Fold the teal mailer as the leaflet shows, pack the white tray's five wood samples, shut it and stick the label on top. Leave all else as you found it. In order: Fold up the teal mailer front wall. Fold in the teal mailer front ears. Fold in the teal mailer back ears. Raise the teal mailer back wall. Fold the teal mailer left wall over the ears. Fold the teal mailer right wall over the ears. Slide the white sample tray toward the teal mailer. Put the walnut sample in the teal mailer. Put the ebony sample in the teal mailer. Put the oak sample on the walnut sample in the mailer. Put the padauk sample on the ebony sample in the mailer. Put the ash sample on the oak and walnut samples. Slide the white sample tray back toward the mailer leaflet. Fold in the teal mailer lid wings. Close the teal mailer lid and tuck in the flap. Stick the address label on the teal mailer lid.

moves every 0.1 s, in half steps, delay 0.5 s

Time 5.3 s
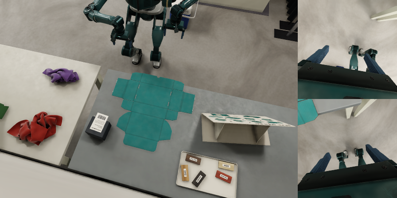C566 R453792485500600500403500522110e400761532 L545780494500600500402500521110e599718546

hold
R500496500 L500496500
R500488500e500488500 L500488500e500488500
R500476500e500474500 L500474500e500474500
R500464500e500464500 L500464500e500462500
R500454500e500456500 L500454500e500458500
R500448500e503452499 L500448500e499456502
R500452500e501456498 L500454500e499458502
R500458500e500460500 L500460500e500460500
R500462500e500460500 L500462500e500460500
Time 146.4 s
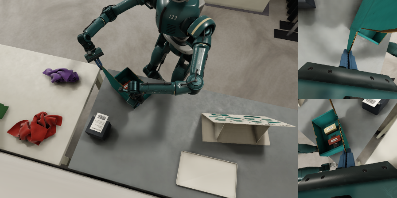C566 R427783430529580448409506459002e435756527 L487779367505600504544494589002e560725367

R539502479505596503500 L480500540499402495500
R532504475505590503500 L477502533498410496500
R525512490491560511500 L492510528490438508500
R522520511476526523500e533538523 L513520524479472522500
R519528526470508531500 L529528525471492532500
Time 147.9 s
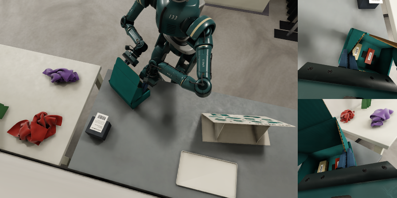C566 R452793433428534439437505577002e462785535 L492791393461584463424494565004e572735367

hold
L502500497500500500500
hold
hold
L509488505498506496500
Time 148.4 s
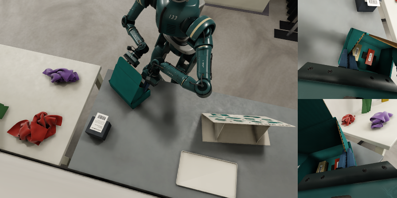C566 R452794434427531439437506577002e463786536 L492792394460583461424493565005e572736367

R500502500500498500500 L522470511493514493500
R498502503502494501500e485488509 L529452518494512494500e510470495
R494500506504488505500 L531442522
R493500507507484507500 L540456492501504494500
R493500507507484507500 L554476446506508487500
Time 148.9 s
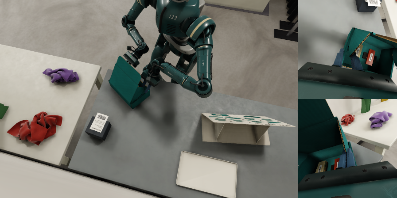C566 R452794434427531439437506578002e463786536 L493791394460583461425495566024e573735367

R495502504504488505500 L553472417504528479500
L536452410496550472536
L502428419492562467500
L468410438490566466500
L440404472492570467500e422452485
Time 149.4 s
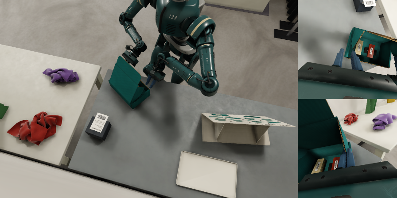C566 R451794435433531433429499570002e457781541 L504779391463585464431500572024e585727366

L423412514495570466500
L416428549498572468500
L414450576505572473500
R500500500 L418478588508570475500
L424506594508570475500
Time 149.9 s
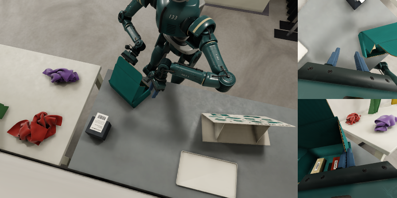C566 R450795435434531431427498569002e456781542 L502760373473594477482518597055e589716367

L438522586507562476500e394498531
L453522570507552481500e415500532
L472514542505532489500e446502523
L489508514502512497500
L499502502
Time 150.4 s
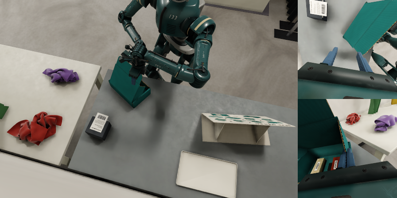C566 R450795435434531431427498569002e456781542 L479749394491599495551509585060e554708369

hold
hold
hold
L495530501
L490558505500502500500
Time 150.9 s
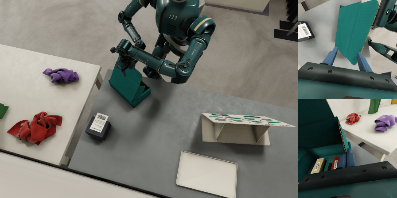C566 R450795435434531432427498569002e456781542 L473752404500600500572500569060e542708374

L498560511
L509548512
L515542514
L516540512
L511544509
L505548503e504514498
